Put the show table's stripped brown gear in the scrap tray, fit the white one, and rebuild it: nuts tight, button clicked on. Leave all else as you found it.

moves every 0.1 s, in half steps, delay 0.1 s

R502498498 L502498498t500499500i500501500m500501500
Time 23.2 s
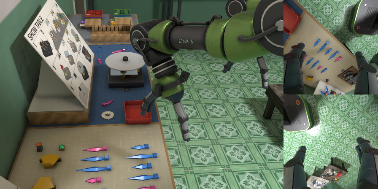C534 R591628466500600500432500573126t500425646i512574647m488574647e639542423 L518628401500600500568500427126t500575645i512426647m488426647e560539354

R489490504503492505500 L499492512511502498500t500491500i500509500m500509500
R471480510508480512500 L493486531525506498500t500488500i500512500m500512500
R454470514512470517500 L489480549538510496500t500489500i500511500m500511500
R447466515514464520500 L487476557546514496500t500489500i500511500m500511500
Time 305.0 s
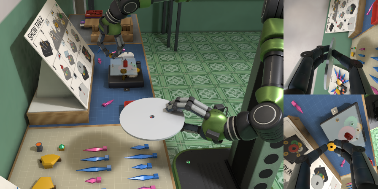C534 R471634514500600500596500471014t500484644i512516646m488514646e567562539 L521617400409483536484598507000t500509644i512493646m488494646e598563448

hold
hold
hold
hold
R502504502
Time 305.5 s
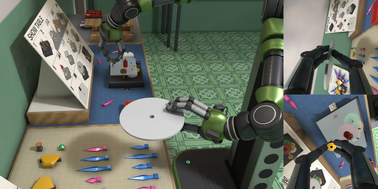C534 R471637512500600500596500471014t500484644i512516646m488514646e566562539 L521617400409483537484598507000t500509644i512493646m488494646e598563448

R502510500
R502514500
R504512501
R504508501
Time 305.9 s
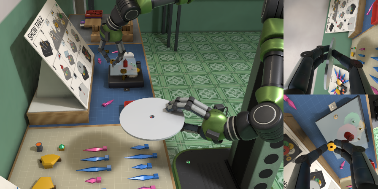C534 R471639512500600500596500471014t500484644i512516646m488514646e566562539 L521617400409483536484598507000t500509644i512493646m488494646e598563448

hold
hold
Lt500475486i500528482
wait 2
R502504500
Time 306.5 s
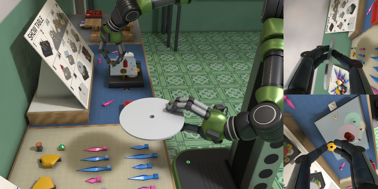C534 R471640512500600500596500471014t500484644i512516646m488514646e566562539 L521617400409483536484598507000t500509644i512493646m488494646e598563448

R502510500
R502510502500508500500
R502506502500522500500
R503500505500548500500t500516493i500484493m500486494
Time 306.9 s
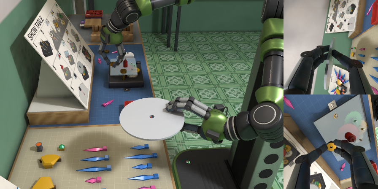C534 R471641512500600500595500470014t500484644i512515646m488514646e565562538 L521617400409483536484598507000t500509644i512493646m488494646e598563448

R503500503500574500500
R503500503500604500500t500518493i500483493m500485494
R503500503502626500500t500519492i500483493
R503498503502638500500
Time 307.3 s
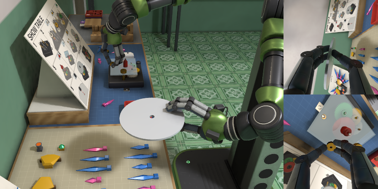C534 R471642512500600499572499431014t500483644i512514646m488513646e560560536 L521617400409483536484598507000t500509644i512493646m488494646e598563448

R503498503502642500500
R503498503502644498500
R503498503502644498500
R504498501502644498500
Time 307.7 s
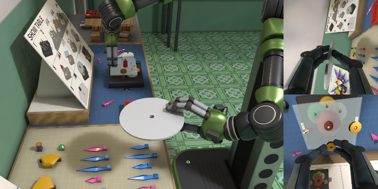C534 R472642512499600499499499400014t500483644i512514646m488513646e547555529 L521617400409483537484598507000t500509644i512493646m488494646e598563448

R504496501500642498500
R504496501500630498500
R503496503500612498500
R504496501500582498500
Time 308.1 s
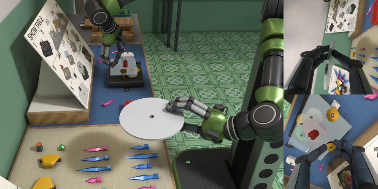C534 R472642512499600500428499431014t500483644i512514646m488513646e533547527 L521617400409483537484598507000t500509644i512493646m488494646e598563448

R504496501500554498500t500515494i500487495m500489496
R504496501500520500500t500505498i500495498m500496498
R503494503500492500500t500499500i500501500m500501500
R503494503500458500500t500498500i500502500m500502500
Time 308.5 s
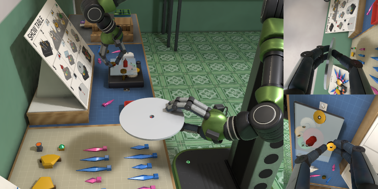C534 R472641512500600500411500454015t500482644i512515646m488515646e528544528 L521617400409483536484598507000t500509644i512493646m488494646e598563448

R503494503500426500500t500497500i500502500m500502500
R502494502500396500500t500497500i500502500m500502500
R502496502500374500500t500498500i500501499
R500498502500362500500t500501500
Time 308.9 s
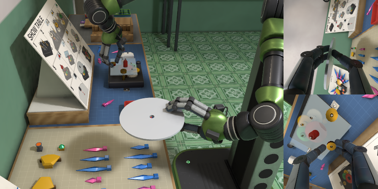C534 R472641512500600500439500421022t500479645i512519646m488517646e533546527 L521617400409483536484598507000t500509644i512493646m488494646e598563448

R502498502500356500500t500501500
R500498502502354502500t500500501i500502500m500503499
R500498502502354502500t500498501i500502501m500503500
R500498502502354502500i500502501
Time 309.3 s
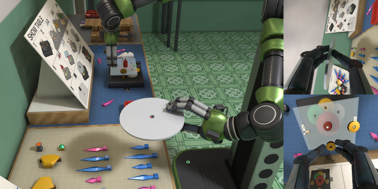C534 R472641512501600499516499401023t500479645i512520645m488519646e546554529 L521617400409483536484598507000t500509644i512493646m488494646e598563448

R500500502502358502500i500502501m500502501
R500500502501368504500t500499500
R500500502499386504500t500504500i500497500m500497500
R500500502499416504500t500505500i500495500m500495500
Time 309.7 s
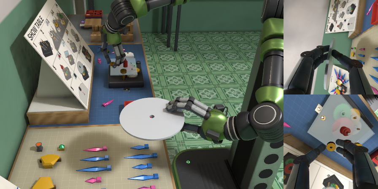C534 R472641512502600500581499442026t500478645i512521646m488521647e559560535 L521617400409483537484598507000t500509644i512493646m488494646e598563448

R498500502499446504500t500505500
R500500500499480504500t500505500i500495500m500495500
R502498500498508502500t500499500i500495500m500500499
R504498501498544502500t500508497i500494498m500493498
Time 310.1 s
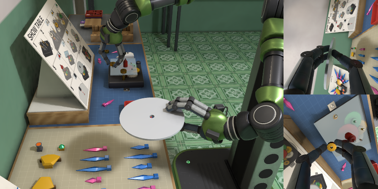C534 R471641512500600501595500468018t500483646i512517647m488518647e565562538 L521617400409483537484598507000t500509644i512493646m488494646e598563448

R502500500500574500500t500516493i500489495m500487495
R502500500500604500500t500517492
R502498500500626500500t500517493i500490496m500488496
R502498500502638500500t500519492i500488496m500486495
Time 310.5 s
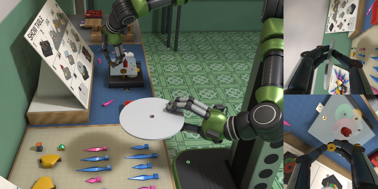C534 R472642512501600499572499431014t500484645i512515646m488516646e560560536 L521617400409483537484598507000t500509644i512493646m488494646e598563448

R502498498502644500500t500521491i500486495m500484494
R502496498502644500500t500521490i500485494m500483493
R502496500502646498500
R500496500500644498500
